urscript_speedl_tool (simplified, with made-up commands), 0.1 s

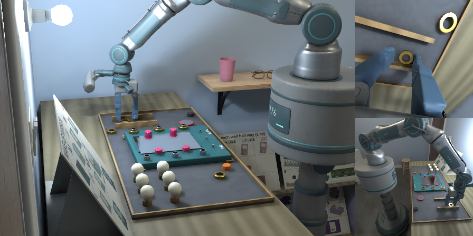R -210 629 1767, -5 100 0, -97 -5 -23, 44. Base. Camera 663, 0 34 94, 100 -1 0

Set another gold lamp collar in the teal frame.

speedl(in_tool([-0.001, 0.001, 0.038, 0.00, 0.00, 0.00]), a=5)
rq_move(130)
set_base([0.000, 0.000, 0.00])
